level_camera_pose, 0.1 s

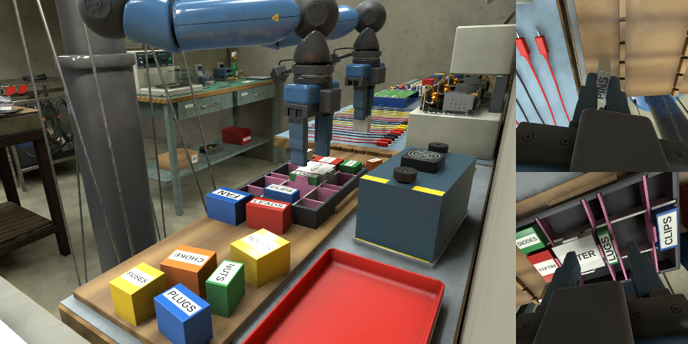R 89 187 609, 0 100 0, -68 0 -73, 59. L 258 177 902, 0 100 0, -76 0 -65, 15. Base. Camera 281, -1 34 94, 100 3 0
R522547402500600500432500427059 L565544475500600500424500435015 B500500500

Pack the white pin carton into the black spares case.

R517547391500600500419500441029 L558541467500600500426500433012
